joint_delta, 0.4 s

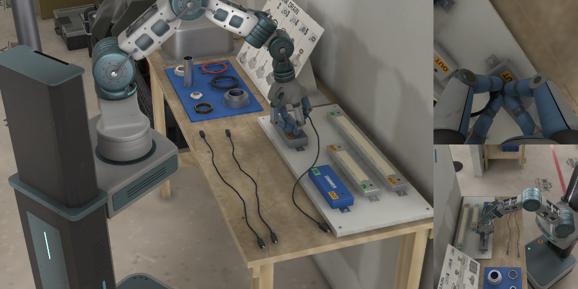R joints -52 93 43 86 5 42 -109, 517 -212 63, 8 -15 -99, 44 89 -10, 12, tips 0 -20 155, 11 0 152, 0 11 152, -19 0 155. Torso joints 576. Base. Camera -936 -1148 1092, 65 55 -53, 63 -77 -2

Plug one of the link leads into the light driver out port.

R492504477510501514502505t500497499i503500499m500503499r499500499 B500500500
